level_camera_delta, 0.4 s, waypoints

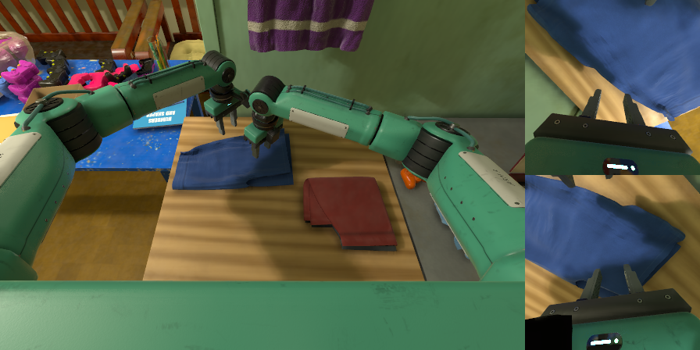R -3 588 487, -7 100 5, 69 1 72, 42. L -114 588 584, 0 100 0, -69 0 -73, 42. Base. Head 0 56. Camera 1429, 0 83 55, 100 0 0

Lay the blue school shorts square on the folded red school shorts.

R483505470502535502506 L517505497500534500506 B500500500
